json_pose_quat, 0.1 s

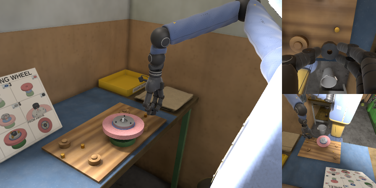R 636 -331 86, 0 -2 -100, 12 -99 2, 34, tips 0 -29 176, 15 27 178, -15 27 177. Base. Camera 55 510 632, 56 -72 -42, -76 -64 7
{"arm": {"position": [0.636, -0.331, 0.086], "rotation": [0.011, 0.998, 0.059, -0.001], "gripper": 0.034, "thumb": [0.000, -0.029, 0.176], "index": [0.015, 0.027, 0.178], "middle": [-0.015, 0.027, 0.177]}, "base": [0.000, 0.000, 0.000]}

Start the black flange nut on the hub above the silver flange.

{"arm": {"position": [0.637, -0.288, 0.113], "rotation": [0.011, 0.988, 0.154, -0.001], "gripper": 0.019, "thumb": [0.000, -0.020, 0.173], "index": [0.015, 0.020, 0.176], "middle": [-0.015, 0.019, 0.175]}}
